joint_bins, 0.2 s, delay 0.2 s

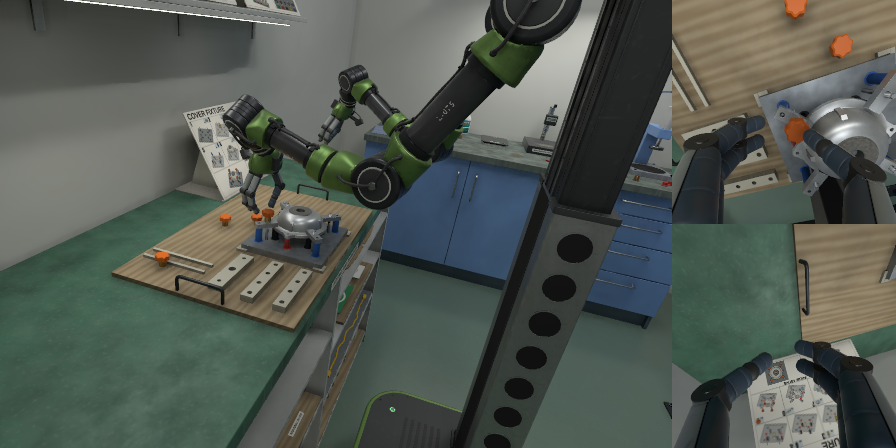R joints 22 18 102 -23 -92 -105, 593 -435 203, 38 14 -92, 7 98 18, 24, tips 0 -21 145, 12 20 147, -12 20 147. L joints -9 24 81 41 -110 89, 581 72 134, 2 1 -100, -39 -92 -2, 41, tips 0 29 145, 12 -29 147, -12 -29 146. Torso joints 748. Base. Camera 142 983 560, 23 -88 -41, -94 -31 12

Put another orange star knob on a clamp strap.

128 128 128 128 128 128 49 128 128 128 128 128 128 128 128 128 138 129 126 122 153 158 84 128 128 128 128 128 128 128 128 128 128 128 128 128
